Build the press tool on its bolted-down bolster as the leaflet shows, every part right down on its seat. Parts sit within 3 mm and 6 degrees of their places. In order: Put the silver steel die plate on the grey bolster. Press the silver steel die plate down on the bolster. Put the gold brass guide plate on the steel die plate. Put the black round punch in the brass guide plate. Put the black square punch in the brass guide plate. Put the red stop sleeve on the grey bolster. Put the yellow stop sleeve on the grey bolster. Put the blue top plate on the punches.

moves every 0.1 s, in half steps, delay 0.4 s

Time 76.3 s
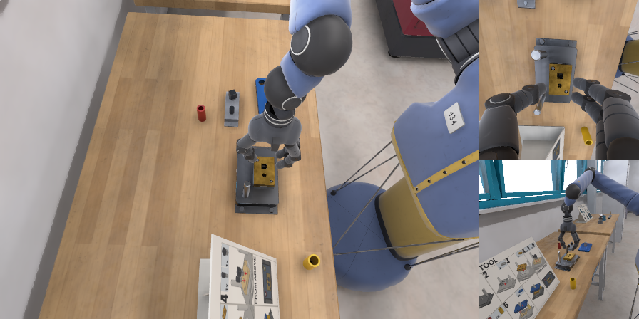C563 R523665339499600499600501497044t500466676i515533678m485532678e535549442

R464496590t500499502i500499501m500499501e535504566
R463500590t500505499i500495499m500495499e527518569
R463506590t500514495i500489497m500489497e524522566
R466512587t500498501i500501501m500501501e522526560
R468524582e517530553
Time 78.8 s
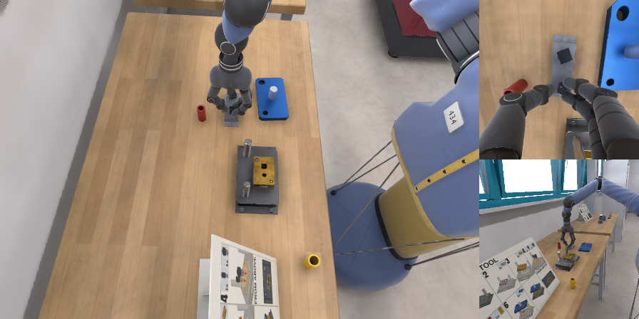C563 R499686390500600500600500497009t500484677i515515678m485515678e547563480

Rt500505498i500496498m500497498
Rt500509496i500494497m500495497
Rt500507497i500495498m500496498
R501490497m500496498
R501482497t500506498
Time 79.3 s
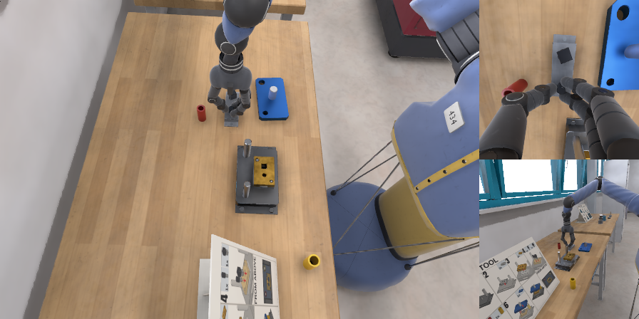C563 R499685390500600500600500497004t500485677i515512679m485511679e547564480

R502474499i500495498m500495498
R502466499e511486502
R501460497e513482500
R503458497t500507497e511484500
R504468499e507490502
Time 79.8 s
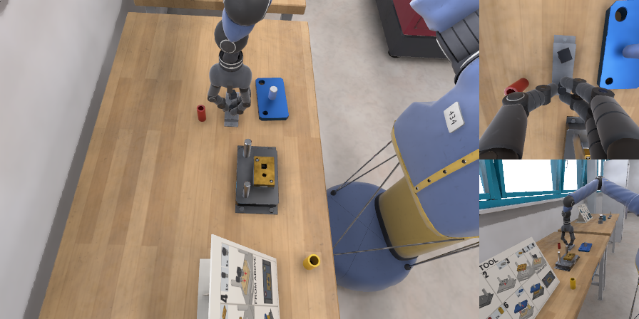C563 R499683390500600500600500497002t500487676i515511678m485511678e547563480

R502480499e505494502
Ri500494498
hold
Rm500494498
Rt500507497
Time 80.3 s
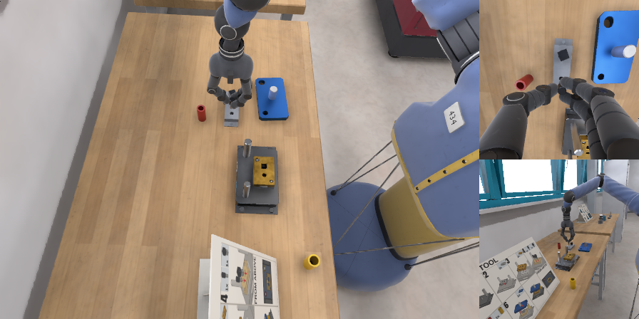C563 R499675390500600500600500497001t500488676i515511678m485511678e551558480

R503492497
R501478497t500508497
R501460497
R504436492
R508418482499500498500e520464491
R515420460e514454474
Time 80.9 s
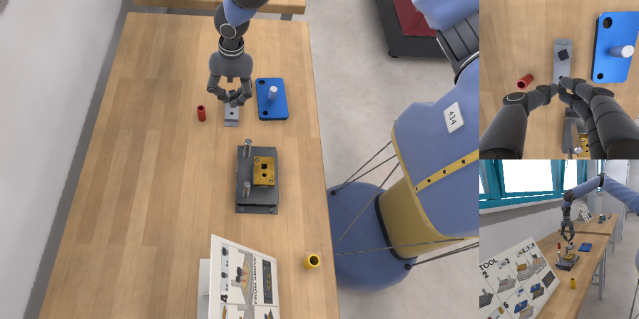C563 R499673389500600500600500497001t500488676i515511678m485511678e551557480

R524438438e511436449
R532464418e498444437
R538482405e480470439
R539494403499500498500e471488443
R539498403e468492441
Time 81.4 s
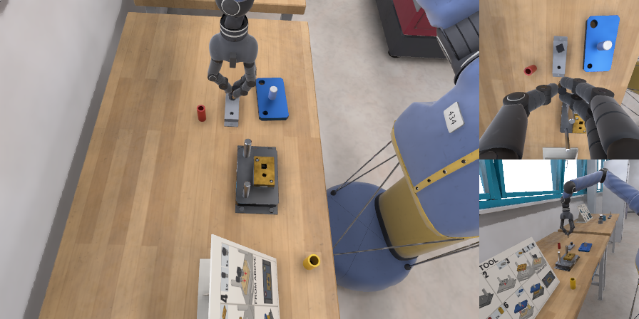C563 R502656384500600500600500497001t500488676i515511678m485511678e555549477

R541498402497500497500e469494439
R541498402e471494438
R541500402e470498434
R538506405e468504435
R530522425497500499500e468514448
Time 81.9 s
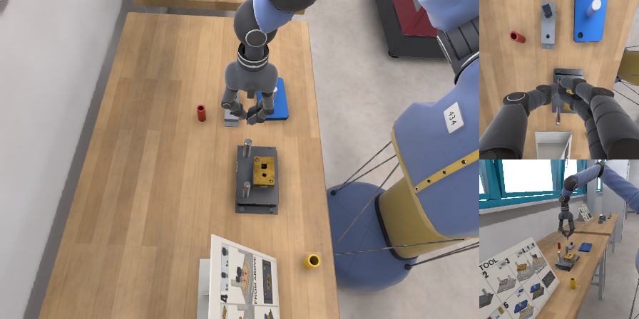C563 R512653358501600500600499497001t500488676i515511678m485511678e551538458

R521540448e467524463
R512552474e460542485
R505558492e458554500
R502546499
R502528499
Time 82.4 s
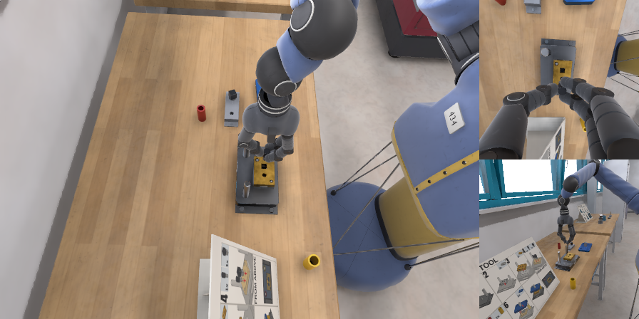C563 R521657335502600500600498497001t500488676i515511678m485511678e543537439

R504516499
R506514498
hold
hold
hold
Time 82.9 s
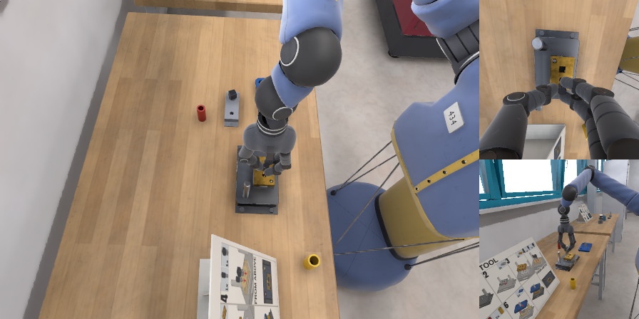C563 R522669333503600499600497497001t500488676i515511678m485511678e535546436

hold
R502502499499500498500
R500508500501500496500
R500510500
R502508499
R504506499
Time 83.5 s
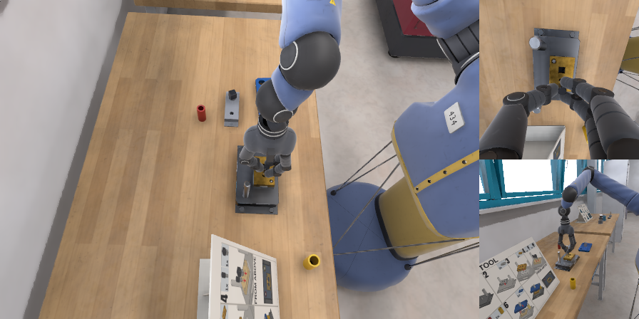C563 R522670333503600499600497497001t500488676i515511678m485511678e534547436

R504510499
R502514499
R502516499
R504516499
R504514499
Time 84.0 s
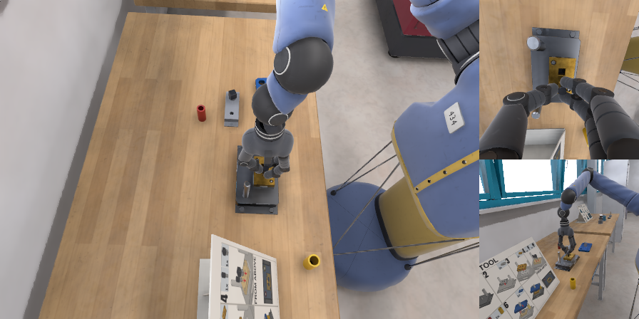C563 R522673334505600499600495497001t500488676i515511678m485511678e533549436

R501506497
hold
hold
Rt500507497
R502498499t500501499i500500499m500500499
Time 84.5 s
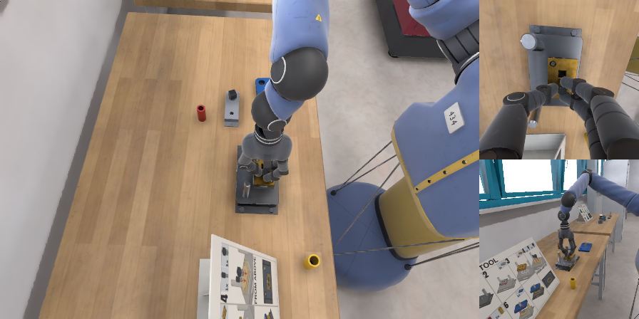C563 R522678334505600499600495497000t500488676i515511678m485511678e531552435

R502496499t500490500i500510500m500510500
R502494499501500502500t500482500i500517500m500516500
R503482497502500506500t500483500i500517500m500517500e509484497
R505470496503500508500t500490500e517472494
R504448499502500506500i500504500m500505500
R501430502m500501500
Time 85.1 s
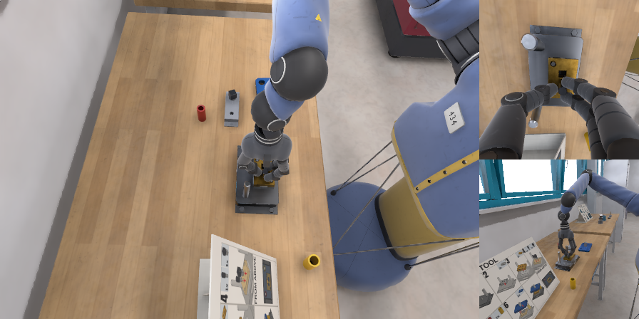C563 R522678334505600499600495497011t500483676i515516678m485516678e531552436

R495430521500498500500
R488440543500494500500
R481462571500490500500e535486566
R474484592502486499500e534498577
R473494601502482499500e534508583
